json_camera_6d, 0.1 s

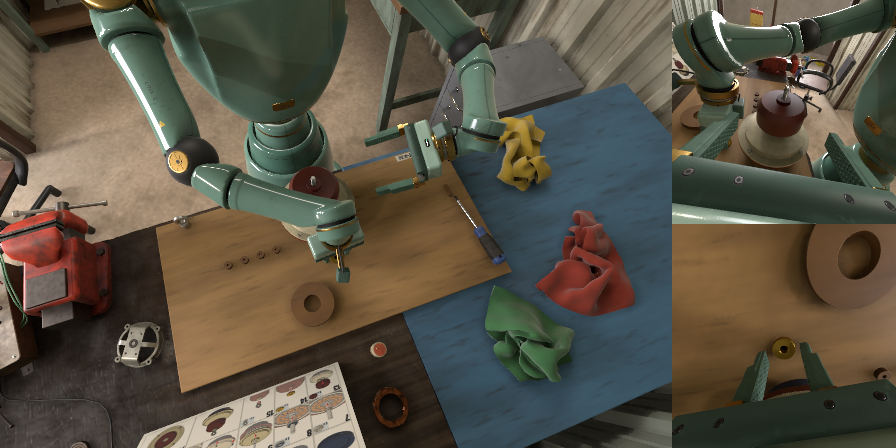R 0 71 790, 0 37 93, -92 36 -14, 40. L 83 -121 686, -94 26 23, -16 -92 37, 108. Base. Camera 801, 0 -38 -93
{"right": {"position": [0.000, 0.071, 0.790], "rotation": [0.384, 0.857, -0.344, -0.923, 0.357, -0.143], "gripper": 0.040}, "left": {"position": [0.083, -0.121, 0.686], "rotation": [-0.305, -0.311, -0.900, -0.160, -0.915, 0.370], "gripper": 0.108}, "base": [0.000, 0.000, 0.000]}

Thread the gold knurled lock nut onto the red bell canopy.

{"right": {"position": [0.000, 0.071, 0.791], "rotation": [0.385, 0.854, -0.351, -0.923, 0.356, -0.148], "gripper": 0.045}, "left": {"position": [0.083, -0.121, 0.686], "rotation": [-0.304, -0.311, -0.900, -0.160, -0.915, 0.370], "gripper": 0.108}, "base": [0.000, 0.000, 0.000]}
